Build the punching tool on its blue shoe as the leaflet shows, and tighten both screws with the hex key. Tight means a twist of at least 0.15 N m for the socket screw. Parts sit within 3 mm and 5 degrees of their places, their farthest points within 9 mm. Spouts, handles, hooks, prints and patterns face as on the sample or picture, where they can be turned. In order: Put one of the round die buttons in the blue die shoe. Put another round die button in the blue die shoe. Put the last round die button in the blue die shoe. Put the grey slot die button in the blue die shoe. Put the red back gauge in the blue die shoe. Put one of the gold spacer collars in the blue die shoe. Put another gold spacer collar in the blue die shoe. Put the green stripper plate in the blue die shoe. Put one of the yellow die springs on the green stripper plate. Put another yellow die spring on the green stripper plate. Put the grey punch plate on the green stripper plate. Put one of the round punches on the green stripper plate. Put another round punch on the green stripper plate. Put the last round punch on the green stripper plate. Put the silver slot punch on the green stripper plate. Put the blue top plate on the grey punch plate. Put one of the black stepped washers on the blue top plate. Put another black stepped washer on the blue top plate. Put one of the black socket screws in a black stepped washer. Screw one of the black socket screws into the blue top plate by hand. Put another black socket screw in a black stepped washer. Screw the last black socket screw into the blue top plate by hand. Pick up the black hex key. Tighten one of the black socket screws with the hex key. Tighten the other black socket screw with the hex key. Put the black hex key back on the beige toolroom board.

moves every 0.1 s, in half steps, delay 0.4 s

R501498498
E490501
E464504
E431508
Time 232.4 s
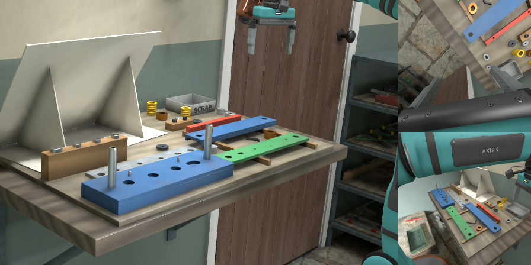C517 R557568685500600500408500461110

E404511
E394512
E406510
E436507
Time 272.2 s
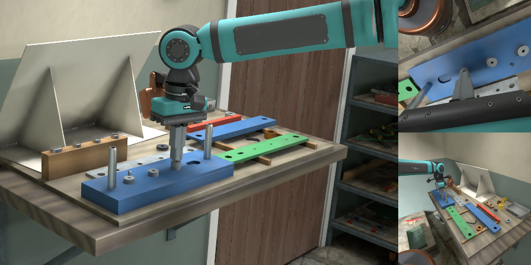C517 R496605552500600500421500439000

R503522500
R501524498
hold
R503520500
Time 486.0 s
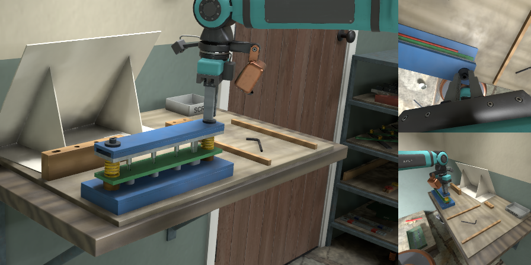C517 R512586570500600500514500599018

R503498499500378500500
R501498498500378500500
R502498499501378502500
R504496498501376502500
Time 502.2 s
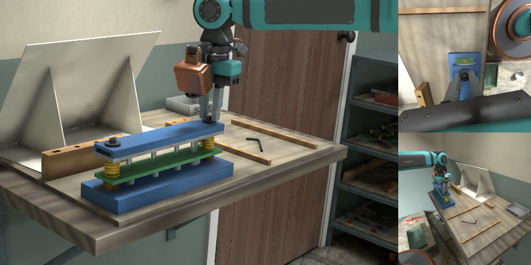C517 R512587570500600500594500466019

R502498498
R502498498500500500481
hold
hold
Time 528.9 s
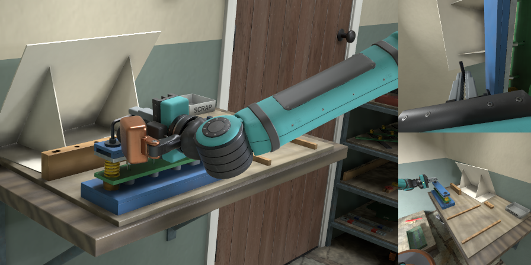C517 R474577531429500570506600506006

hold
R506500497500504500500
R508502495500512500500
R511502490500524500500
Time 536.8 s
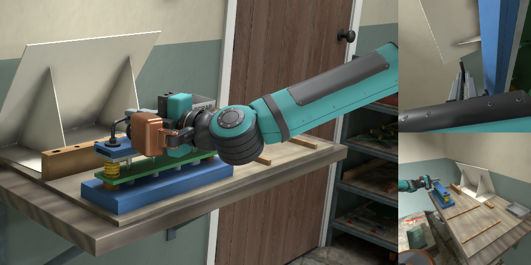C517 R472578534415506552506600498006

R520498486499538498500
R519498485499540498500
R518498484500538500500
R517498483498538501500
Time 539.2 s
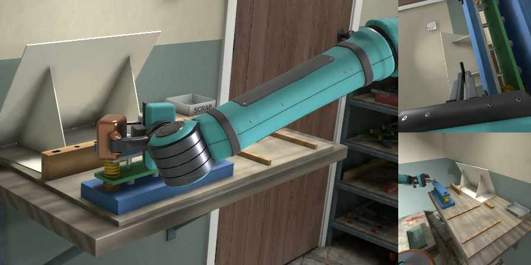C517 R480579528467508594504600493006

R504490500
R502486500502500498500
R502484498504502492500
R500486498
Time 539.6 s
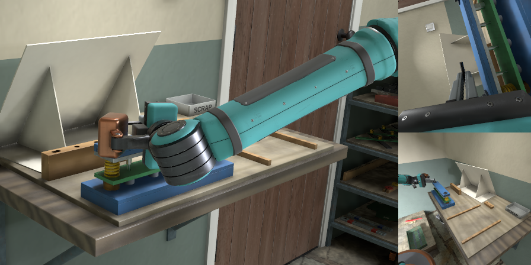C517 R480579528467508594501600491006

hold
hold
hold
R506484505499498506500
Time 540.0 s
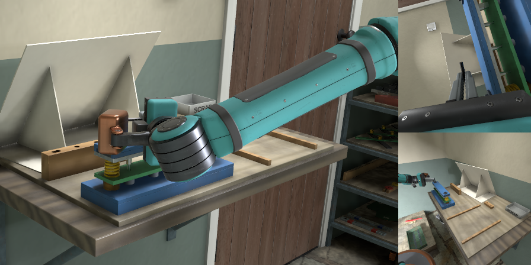C517 R480577528468508594504600493006

R510470511497494512500
R515464523493490523500
R518466529492484530500
R520474535490482535500
R523478540489480536500
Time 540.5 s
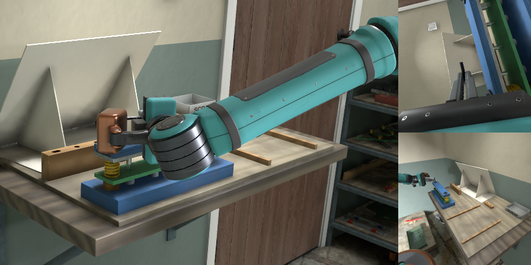C517 R480575529467507594502600493006

R525484546487480537500
R528486548486480537500
R530490550484480535500
R533492553483480534500
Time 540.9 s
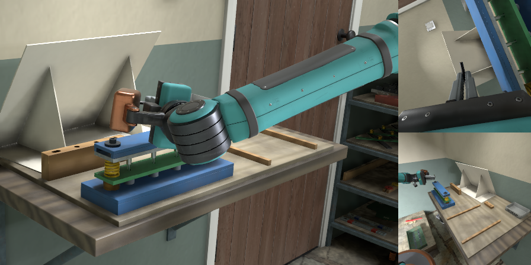C517 R483570534457505590484598486006

R536496556483480534500
R539496559481482533500
R539498560477482533500
R539500564475482531500
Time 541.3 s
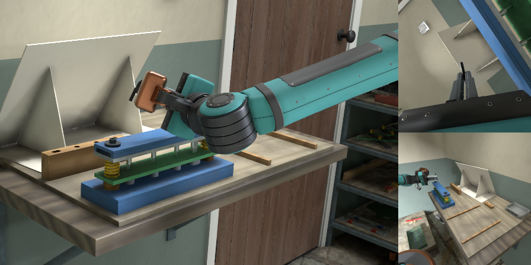C517 R487568544445502583465590474006

R542504566474484531500
R543506567472484529500
R544508568471486528500
R546510570468488524500
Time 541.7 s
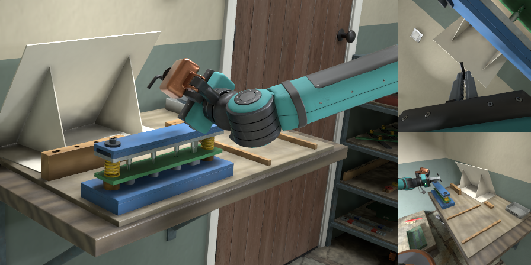C517 R494568555435500576451576458006

R546512570466490522500
R547514568464490520500
R547516568462492517500
R547518568460494515500
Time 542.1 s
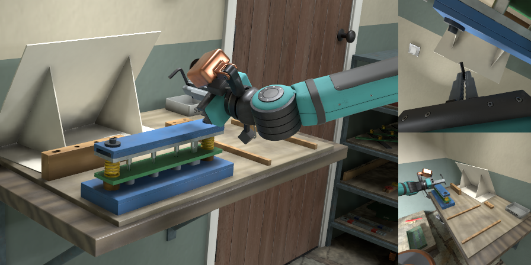C517 R501569568428500569443557440006

R549524571459498510500
R553530575458500502500
R557534580460500493500
R556536580461498487500
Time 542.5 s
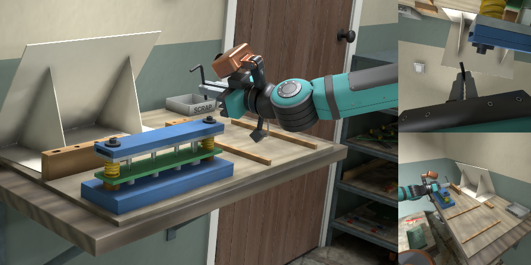C517 R510572581423507563442533426006

R554538575461498484500
R549538566461500486500
R544538554459504489500
R536532543458506492500
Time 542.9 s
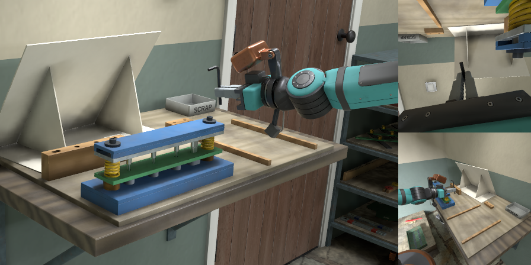C517 R520578595422523559443513419006

R531528535458508492500
R528524529460510492500
R528524524460512492500
R527524522460514490500
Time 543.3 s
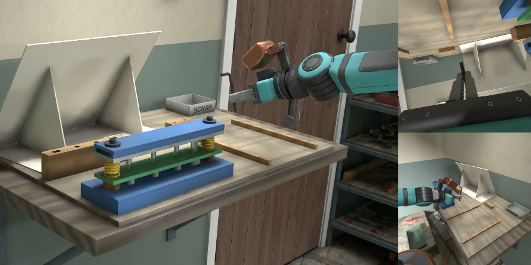C517 R528585607425543550443496418006

R524524519460516489500
R524522519461516489500
R522524515464516488500
R523522514463516487500
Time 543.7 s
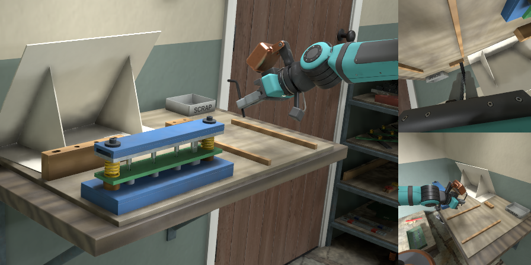C517 R533590612430559541437477425006

R522522511464518484500
R520522511464518484500
R521522508467518481500
R520522506467518481500
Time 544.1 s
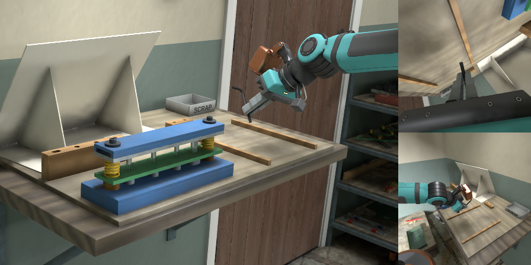C517 R538595616439573531428465440006

R520522504468520480500
R518522504468520478500
R516522502470520474500
R515522501471522475500
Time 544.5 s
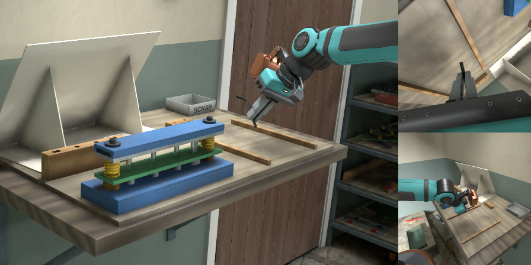C517 R541599618450585519418462457006

R515522498472522473500
R515522497473522473500
R515522496475520471500
R515526496477520471500
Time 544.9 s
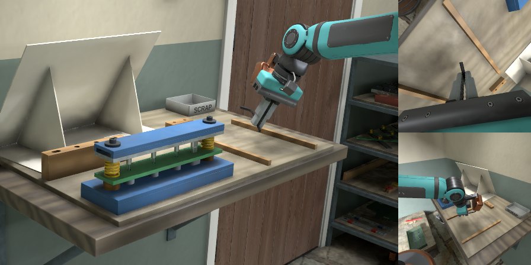C517 R544604619465593507409467476006

R510536495484514477500
R508544494489508484500
R504538496
R502524498
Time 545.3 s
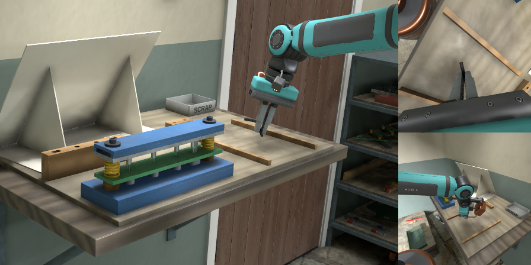C517 R547609619482598494402482494006

R502510500500500500500
hold
hold
R500498498
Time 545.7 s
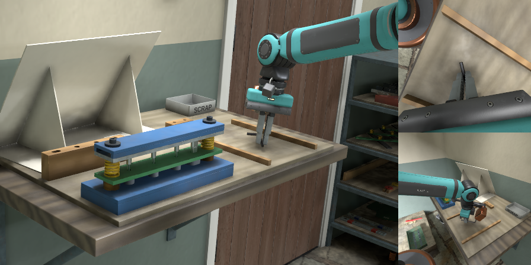C517 R548616618491599488400491500006

hold
hold
hold
R500500498
hold
hold
R500500498500500500515
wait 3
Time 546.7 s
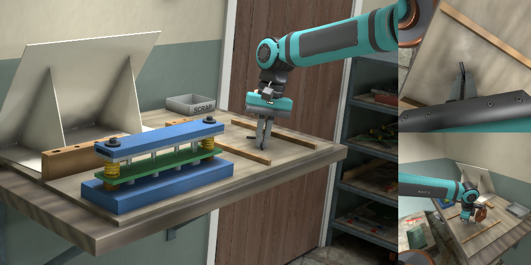C517 R548617618491599488400491500006

R502492498
R502476498
R502446498
R502412500
R502390500
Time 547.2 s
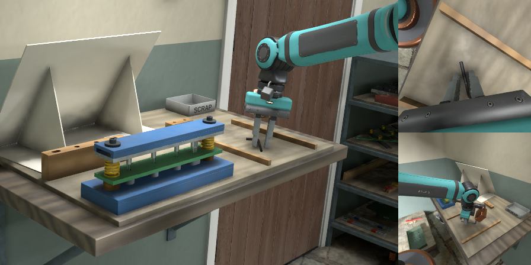C517 R548617618491599488400491500020

R502384500
R502400498500500500540
R502426498500500500540
R500456498498500500540
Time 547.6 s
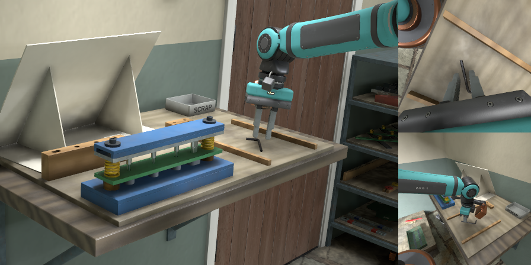C517 R548606618491599488400491500021

R500480498498500500540
R500494498500500500540
R502498498500500500527
hold
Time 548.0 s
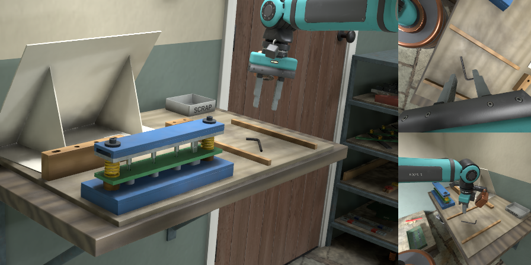C517 R548589618491599489400491500056

hold
hold
hold
hold
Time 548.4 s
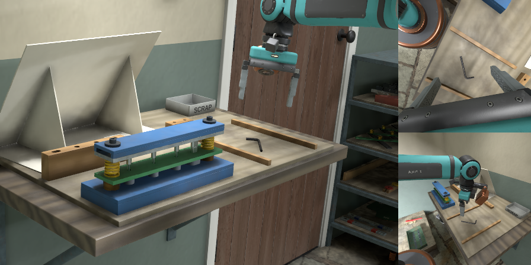C517 R548588618491599488400491500110

hold
hold
hold
hold
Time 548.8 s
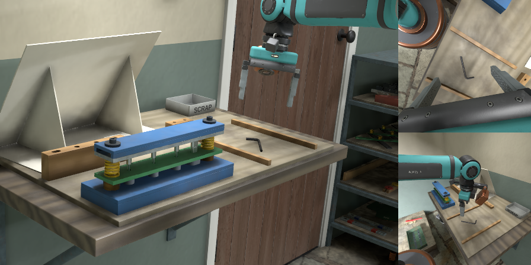C517 R548588618491599488400491500110

hold
hold
hold
hold
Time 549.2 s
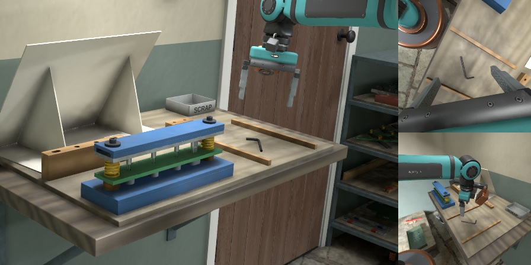C517 R548588618491599488400491500110

done
